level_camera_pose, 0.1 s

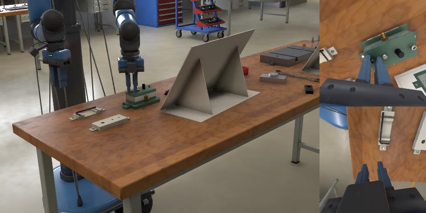R -370 439 1486, 0 100 0, 83 0 -55, 24. L -120 501 1593, 0 100 0, 99 0 16, 14. Base. Camera 571, -1 34 94, 100 3 0
R407610621500600500583500445024 L470625648500600500599500516014 B500500500

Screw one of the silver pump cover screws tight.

R407610622 L470625648499600500580500559014
